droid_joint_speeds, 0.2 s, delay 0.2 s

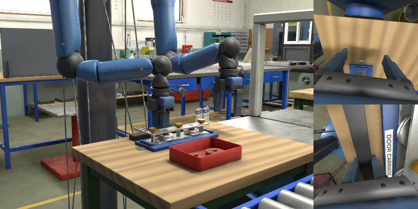R joints -45 -4 100 0 -97 135, 315 20 897, 0 0 -100, 100 1 0, 33. L joints 4 -1 109 0 -107 -100, 423 241 959, 0 -1 -100, 99 -10 0, 94. Torso joints 822. Base. Camera 1235 -698 1191, -78 60 -17, 61 80 0

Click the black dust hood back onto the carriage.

[0.08, 0.09, 0.20, 0.00, -0.28, -0.08, 0.76, 0.00, 0.00, 0.00, 0.00, 0.00, 0.00, 0.00, 0.000, 0.000, 0.000, 0.00]
